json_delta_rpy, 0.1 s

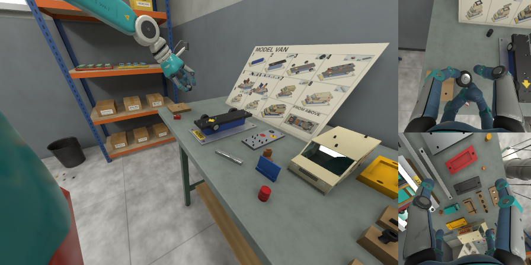R 353 -276 253, 0 0 -100, 0 100 0, 126, tips 0 -73 123, 72 0 123, 0 72 123, -72 0 123. L 530 467 125, 55 -22 -80, 34 -82 46, 0, tips 0 30 123, 19 0 122, 0 17 79, -18 0 121. Base. Head 42 32. Camera 143 60 251, 63 56 -53, 66 -75 0

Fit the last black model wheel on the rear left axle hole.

{"left": {"position": {"x": 1.2, "y": -15.0, "z": 0.0}, "rotation": {"roll": 3.8, "pitch": -0.7, "yaw": -1.1}}}
